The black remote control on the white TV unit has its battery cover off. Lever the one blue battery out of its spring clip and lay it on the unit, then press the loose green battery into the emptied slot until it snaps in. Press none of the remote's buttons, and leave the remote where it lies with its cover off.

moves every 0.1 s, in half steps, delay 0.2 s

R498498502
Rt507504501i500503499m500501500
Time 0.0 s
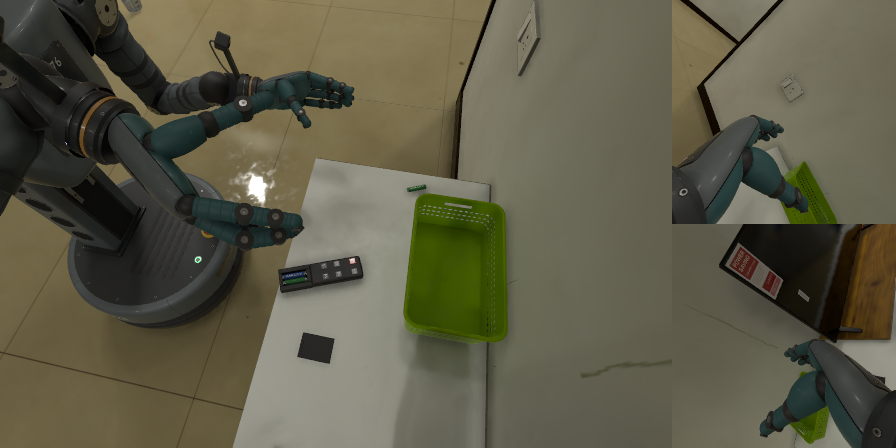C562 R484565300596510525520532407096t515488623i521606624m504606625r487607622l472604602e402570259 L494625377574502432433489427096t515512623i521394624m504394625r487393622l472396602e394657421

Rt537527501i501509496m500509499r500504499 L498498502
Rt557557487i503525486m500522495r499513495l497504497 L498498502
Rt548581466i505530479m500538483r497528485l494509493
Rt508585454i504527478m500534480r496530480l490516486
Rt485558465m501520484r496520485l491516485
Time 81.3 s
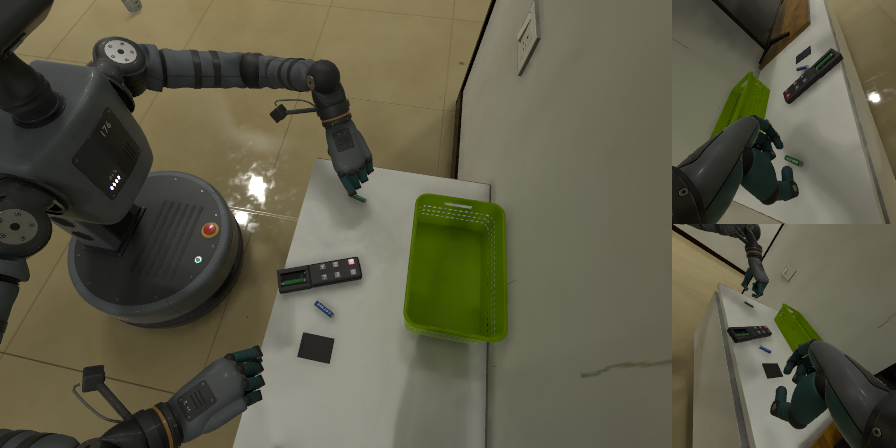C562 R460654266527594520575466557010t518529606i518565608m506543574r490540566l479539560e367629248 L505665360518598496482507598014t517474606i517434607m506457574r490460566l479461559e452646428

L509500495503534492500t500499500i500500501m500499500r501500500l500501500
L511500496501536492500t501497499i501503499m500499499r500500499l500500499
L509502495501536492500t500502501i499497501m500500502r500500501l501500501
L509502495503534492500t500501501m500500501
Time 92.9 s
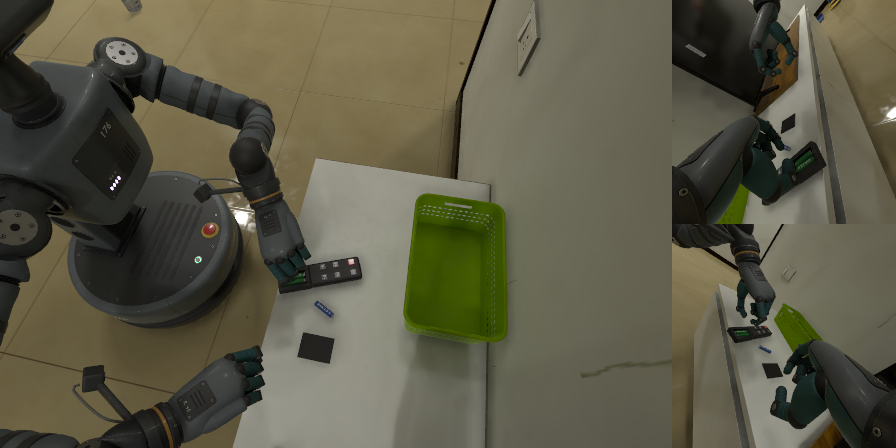C562 R460654266527594520575466557010t518529606i518565608m506543574r490540566l479539560e367629248 L475663313528595483486521597006t533461609i516423616m506457585r490461571l479462561e452655401

Lt506449468i508458480m499407497r494403513l478424523
Lt488463476i507483489r497428482l485427494
Lt492484488i504496496m501484488r501478488l494465487
Lt497499500i499511510m500500499r500497497l499489491
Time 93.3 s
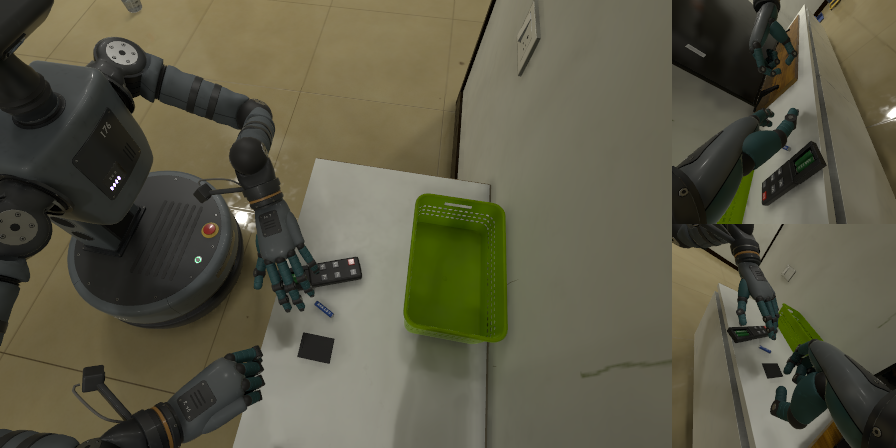C562 R460654266527594520575466557010t518529606i518565608m506543574r490540566l479539560e367629248 L475663313528595483486521597032t566407580i523361601m504358613r482373613l461402603e452655401

Lt499516510i492538524m499542518r501520512l500504503
Lt490530514i491570526m500588503r504570510l507539514
Lt477541508i495574513m502592466r506592475l516573495
Lt469541496i500552500m503555450r505567450l516567466
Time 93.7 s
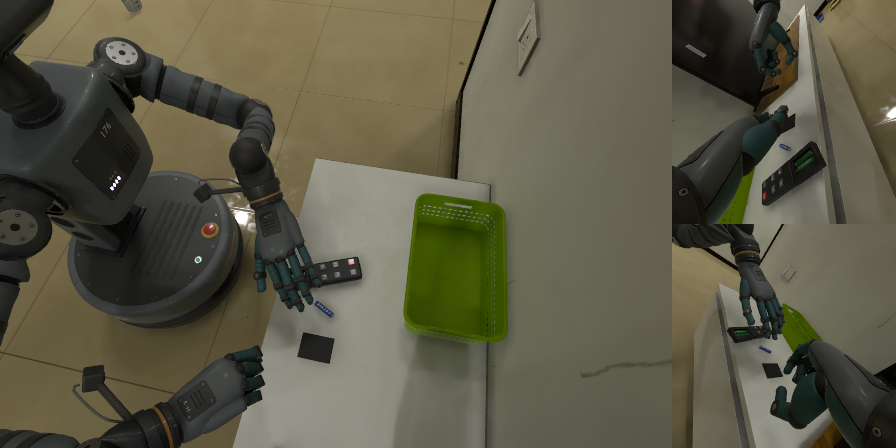C562 R460654266527594520575466557010t518529606i518565608m506543574r490540566l479539560e367629248 L475663313528595483486521597000t554412585i518399625m503402625r485393618l461395599e452655401

Lt477527494r502524456l504535461
Lt488515497i500507498r501503482
Lt494504497m500500497r501500494l503500491
Lt497502498i500504499
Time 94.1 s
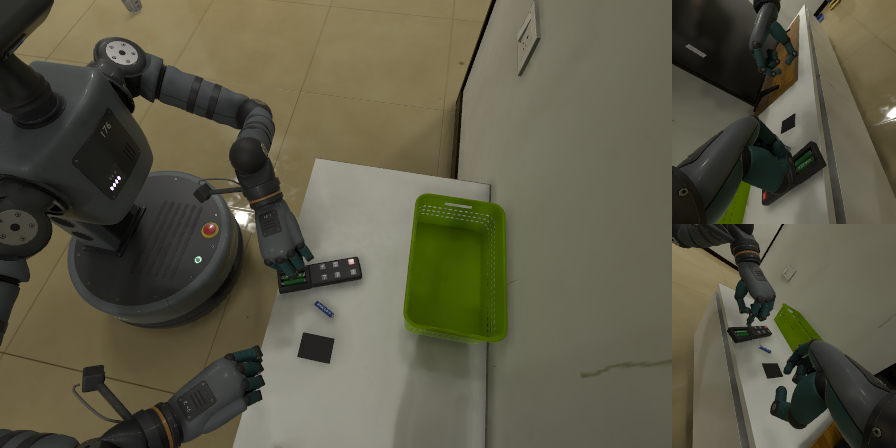C562 R460654266527594520575466557010t518529606i518565608m506543574r490540566l479539560e367629248 L475663313528595483486521597000t526452583i517447626m506456576r489460569l476462566e452655401

L500500502497502504500t498501499m500500499l501500497
L500502502495502507500t499501499
L502504502488502512500
L502506502483502518500
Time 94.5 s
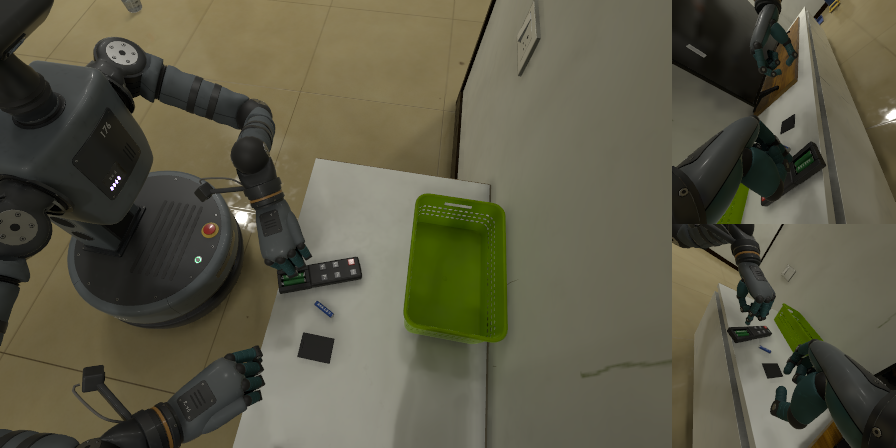C562 R460654266527594520575466557010t518529606i518565608m506543574r490540566l479539560e367629248 L475663313525595481486522596000t522455581i517452625m506456574r490460566l478461560e451655401

L503508505483502520500
L503510507481504521500
L503510505481504521500
L503508505483504520500
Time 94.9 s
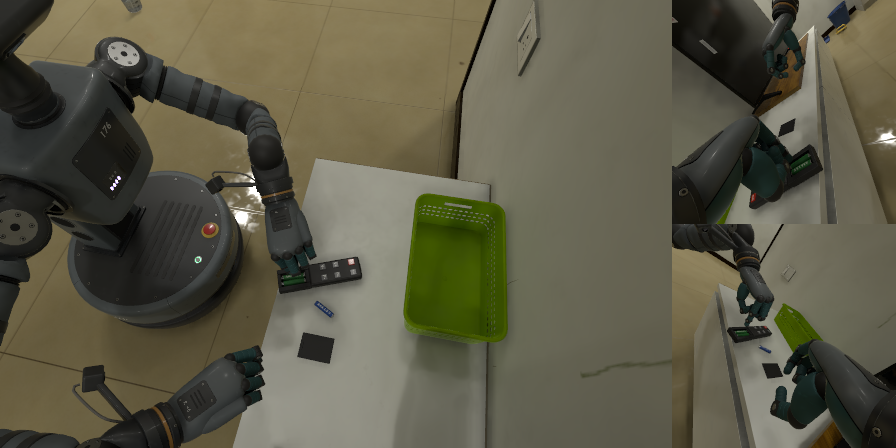C562 R460654266527594520575466557010t518529606i518565608m506543574r490540566l479539560e367629248 L475664313513595470485531594000t522456580i517452624m506456574r490460566l478461560e450659404

L501506504488502514500
L500504502491500509500
hold
hold
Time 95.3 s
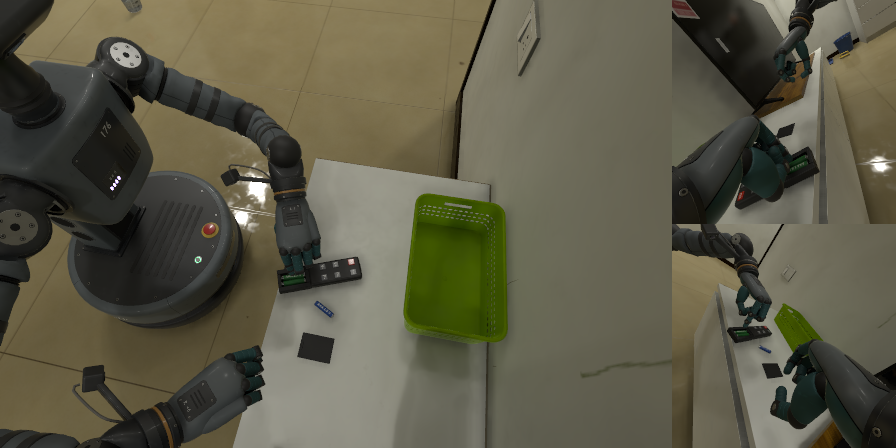C562 R460654266527594520575466557010t518529606i518565608m506543574r490540566l479539560e367629248 L475666313499591459482540590000t522456580i517452624m506456574r490460566l478461560e447663407

hold
L500502502
L500506502
L500512502
L500516502
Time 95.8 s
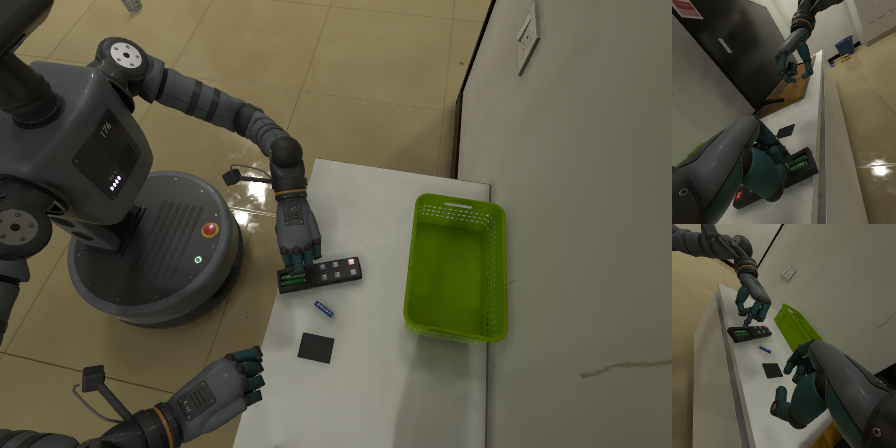C562 R460654266527594520575466557010t518529606i518565608m506543574r490540566l479539560e367629248 L475667313499591458482541589000t522456580i517452624m506456574r490460566l478461560e446664407

L500516502
L500514500
L500512500
L498510502
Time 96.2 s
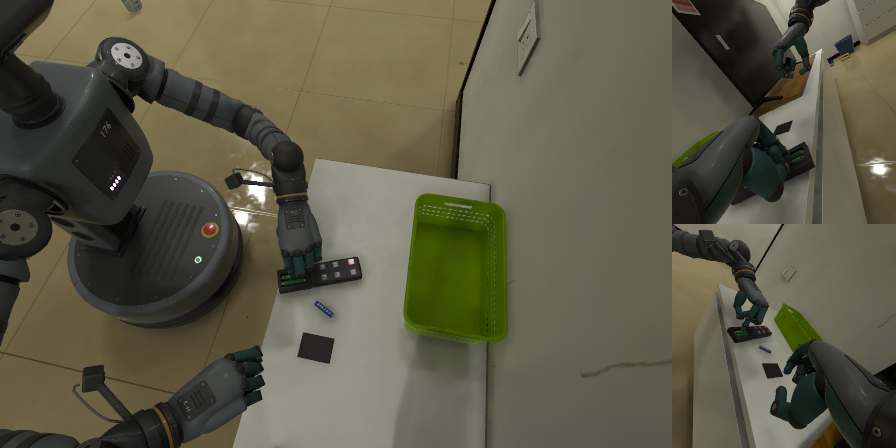C562 R460654266527594520575466557010t518529606i518565608m506543574r490540566l479539560e367629248 L475671313499591458482541589000t522456580i517452624m506456574r490460566l478461560e445665407

L498510502
hold
L498510502502502502500
hold
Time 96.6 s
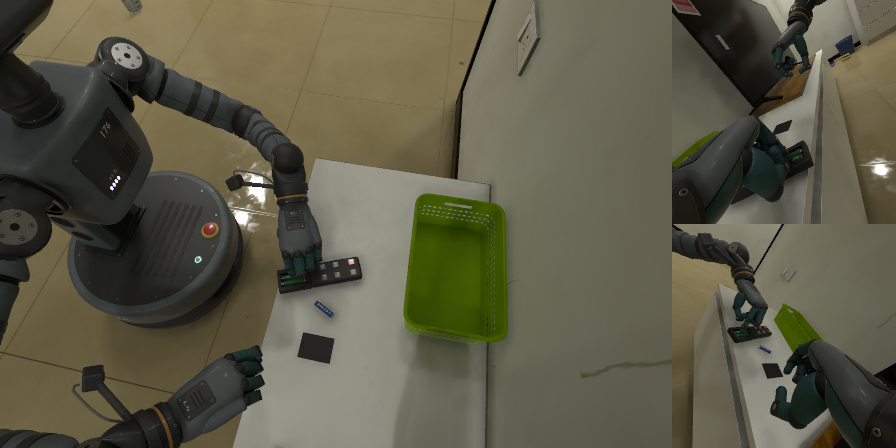C562 R460654266527594520575466557010t518529606i518565608m506543574r490540566l479539560e367629248 L475671313499591458482542589000t522456580i517452624m506456574r490460566l478461560e445666407

hold
L498508502
L498504502
L498498502
L498488500
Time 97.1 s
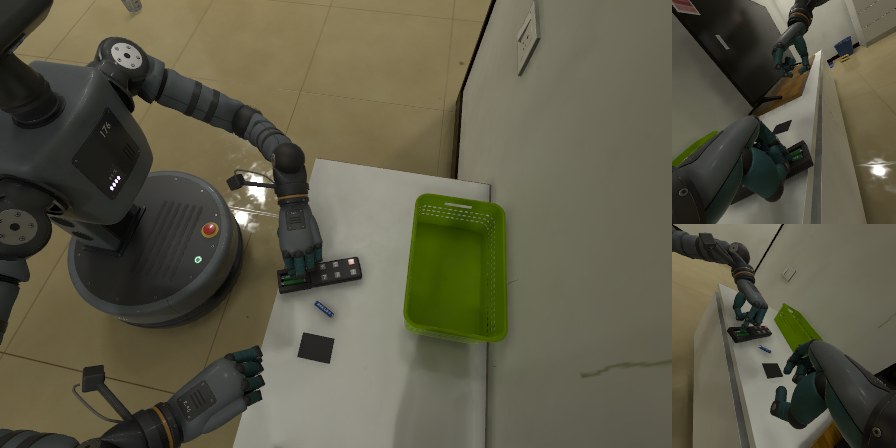C562 R460654266527594520575466557010t518529606i518565608m506543574r490540566l479539560e367629248 L475671313498591458482541589000t522456580i517452625m506456574r490460566l478461560e445665407

L500478500
L500472500
L498476502
L498482502
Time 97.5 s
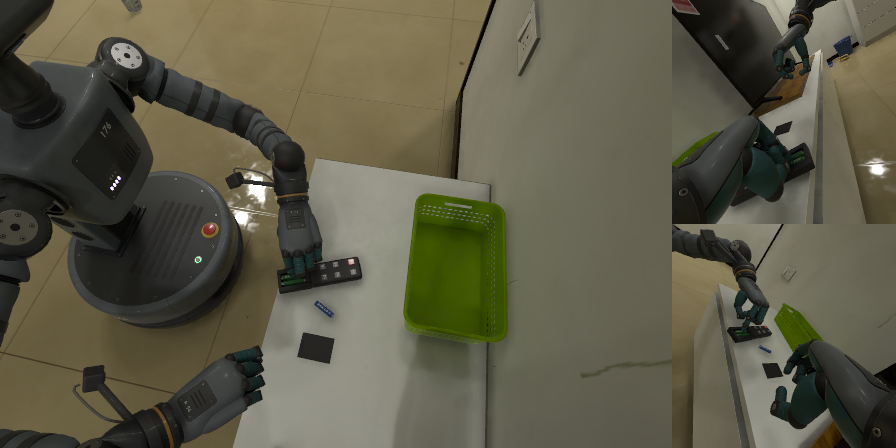C562 R460654266527594520575466557010t518529606i518565608m506543574r490540566l479539560e367629248 L475668313498591458482541590000t522456580i517452625m506456574r490460566l478461560e446664406

hold
L500496502
hold
hold
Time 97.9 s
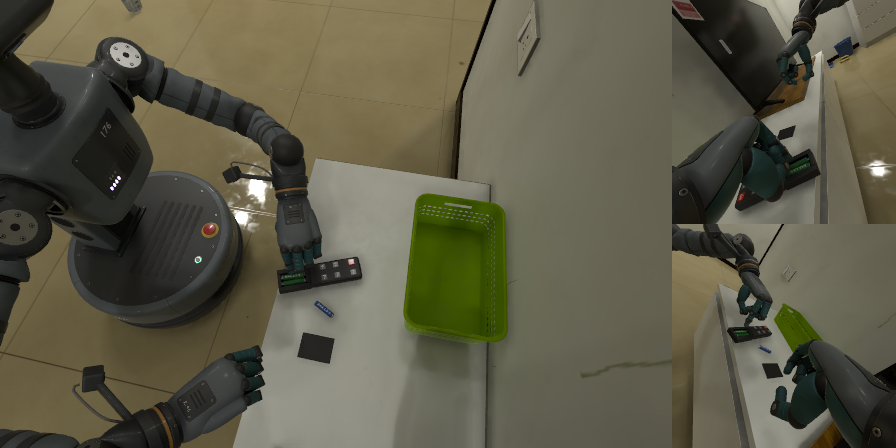C562 R460654266527594520575466557010t518529606i518565608m506543574r490540566l479539560e367629248 L475665313498591458482541590000t522456580i517452625m506456574r490460566l478461560e447663406

L495492505
L490482511
L483468520
L475458529
L471450534
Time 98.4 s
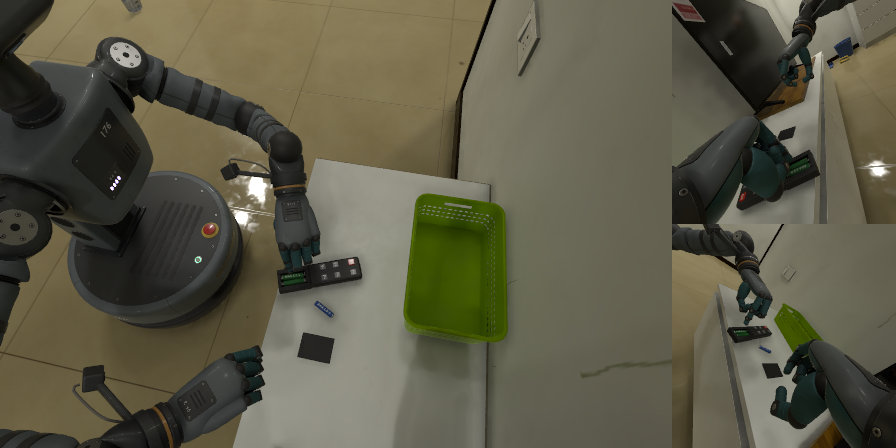C562 R460654266527594520575466557010t518529606i518565608m506543574r490540566l479539560e367629248 L474662315498591459482540590000t522456580i517452625m506456574r490460566l478461560e448662408

L468446536
L469448534
L471454530
L480466523
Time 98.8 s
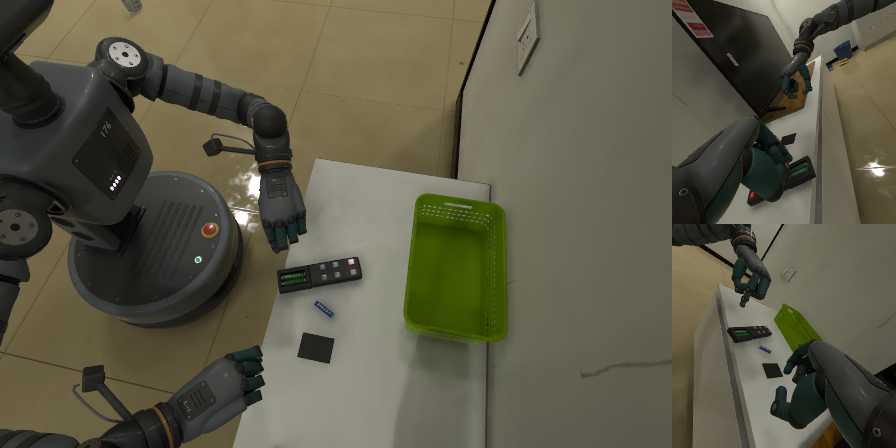C562 R460654266527594520575466557010t518529606i518565608m506543574r490540566l479539560e367629248 L468653321498591458482541590000t522456580i517452625m506456574r490460566l478461560e449659412

L488480514
L495490507
hold
hold
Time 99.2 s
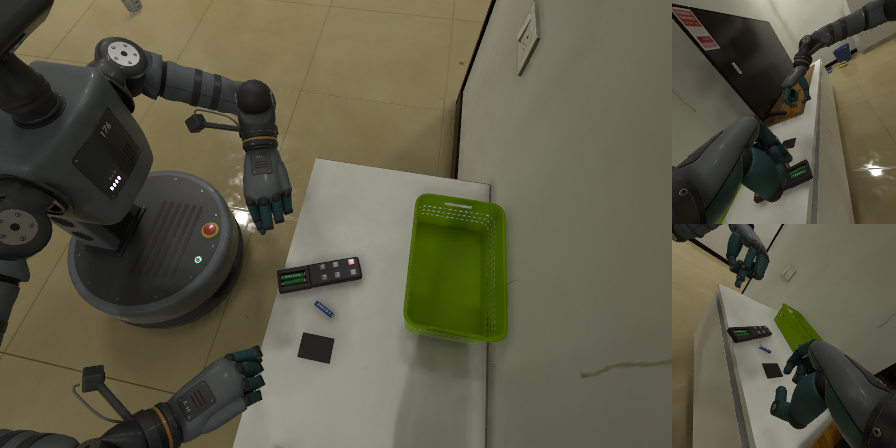C562 R460654266527594520575466557010t518529606i518565608m506543574r490540566l479539560e367629248 L464645326498591458482541590000t522456580i517452625m506456574r490460566l478461560e450656414

hold
hold
hold
hold
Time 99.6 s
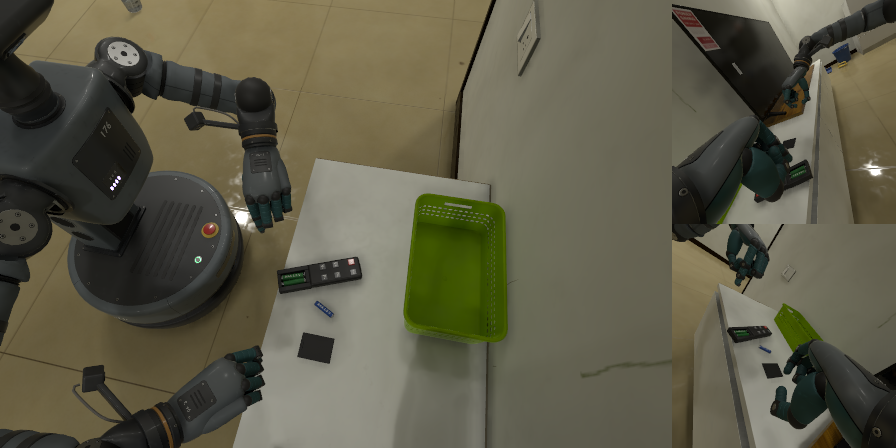C562 R460654266527594520575466557010t518529606i518565608m506543574r490540566l479539560e367629248 L464645326498591459482540590000t522456580i517452625m506456574r490460566l478461560e450656414

hold
hold
hold
hold
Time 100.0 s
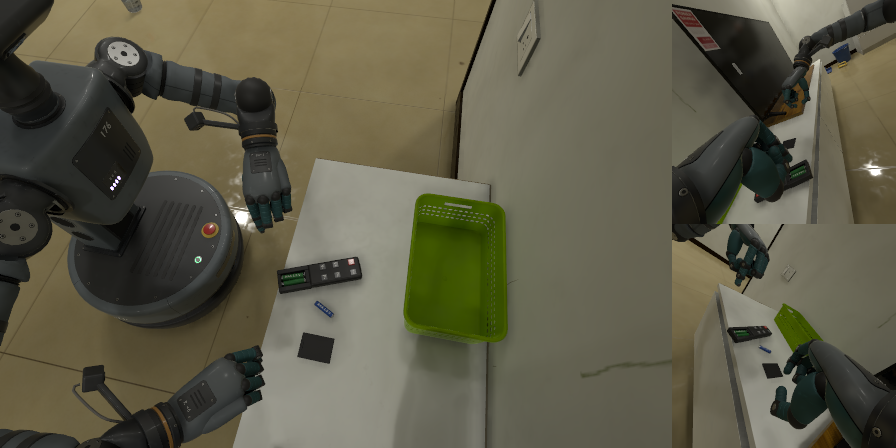C562 R460654266527594520575466557010t518529606i518565608m506543574r490540566l479539560e367629248 L464645326498591459482540590000t522456580i517452625m506456574r490460566l478461560e450656414

done
